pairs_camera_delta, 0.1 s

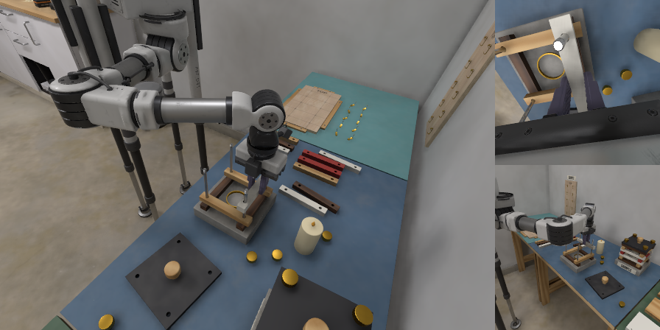R 25 56 631, -6 72 69, 86 39 -34, 21. Base. Camera 613, 6 -72 -69

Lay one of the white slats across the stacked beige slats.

position x=-2 y=+26 z=+25 rotation rx=-0.1 ry=+0.1 rz=+0.0 grip=-8 | base forward=+0 left=+0 turn_left=+0.0
